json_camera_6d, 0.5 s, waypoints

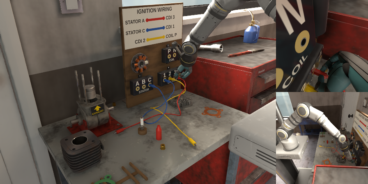R 182 -61 1032, -55 64 53, 76 13 64, 1, tips 12 30 89, 15 48 92, 6 38 53. Base. Camera 440, -5 -92 -39
{"arm": {"position": [0.182, -0.061, 1.032], "rotation": [-0.345, -0.754, 0.559, 0.759, 0.126, 0.639], "gripper": 0.001, "thumb": [0.012, 0.030, 0.089], "index": [0.015, 0.048, 0.092], "middle": [0.006, 0.038, 0.053]}, "base": [0.000, 0.000, 0.000]}

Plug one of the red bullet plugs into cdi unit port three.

{"arm": {"position": [0.184, -0.060, 1.029], "rotation": [-0.349, -0.757, 0.552, 0.753, 0.124, 0.647], "gripper": 0.000, "thumb": [0.019, 0.052, 0.075], "index": [0.021, 0.026, 0.074], "middle": [0.006, 0.038, 0.053]}, "base": [0.001, 0.000, 0.000]}
